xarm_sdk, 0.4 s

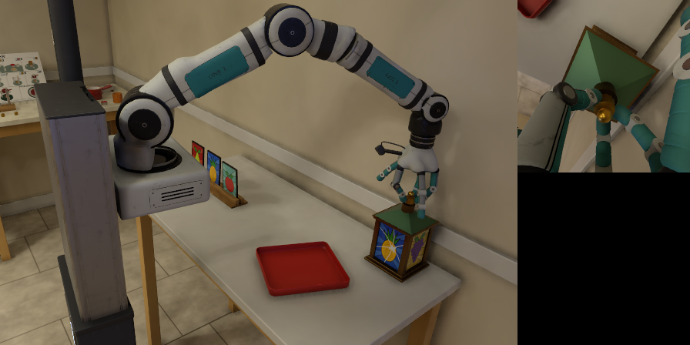R 692 -235 1078, 0 0 -100, 95 -31 0, 21, tips 0 -18 146, 107 -35 134, 11 16 146, -11 14 146, -106 -35 134. Base. Camera -176 -884 1591, 47 78 -42, 87 -50 4
arm.set_servo_cartesian([692.1, -234.8, 1077.8, 179.9, 0.3, 72.2])
arm.set_gripper_position(110)
arm.move_thumb(0.0, -17.5, 146.1)
arm.move_index(107.0, -35.0, 134.0)
arm.move_middle(10.8, 15.8, 145.8)
arm.move_ring(-10.9, 14.4, 145.7)
arm.move_little(-106.5, -34.9, 134.2)
base.move(0.0, 0.0, 0.0)

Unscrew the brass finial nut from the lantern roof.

arm.set_servo_cartesian([692.3, -234.8, 1078.7, 180.0, 0.2, 121.9])
arm.set_gripper_position(30)
arm.move_thumb(0.0, -9.1, 141.6)
arm.move_index(97.2, -31.7, 141.0)
arm.move_middle(6.8, 9.1, 142.1)
arm.move_ring(-6.3, 9.4, 142.1)
arm.move_little(-96.8, -31.8, 141.1)
base.move(-0.2, 0.1, 0.0)
